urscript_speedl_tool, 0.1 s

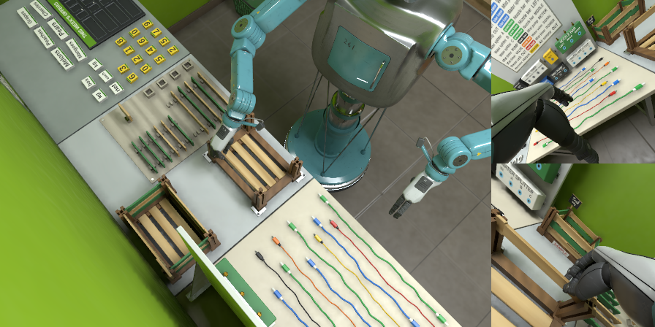R -72 1347 592, -1 100 -5, -72 -4 -69, 1, tips 15 38 125, 24 55 125, 6 54 126. L 494 1257 400, 0 100 0, 64 0 77, 96, tips 15 12 123, 21 -106 124, 4 -106 125. Base. Camera 1476, 0 92 38, 100 0 0

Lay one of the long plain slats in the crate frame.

speedl(in_tool([0.003, -0.006, 0.090, 0.00, 0.00, 0.00]), a=5) # right
rq_move(255) # right
set_thumb([0.000, 0.000, 0.000]) # right
set_index([0.000, 0.000, 0.000]) # right
set_middle([0.000, 0.000, 0.000]) # right
speedl(in_tool([0.000, 0.000, 0.000, 0.00, 0.00, 0.00]), a=5) # left
rq_move(0) # left
set_thumb([0.000, 0.000, 0.000]) # left
set_index([0.000, 0.000, 0.000]) # left
set_middle([0.000, 0.000, 0.000]) # left
set_base([0.000, 0.000, 0.00])
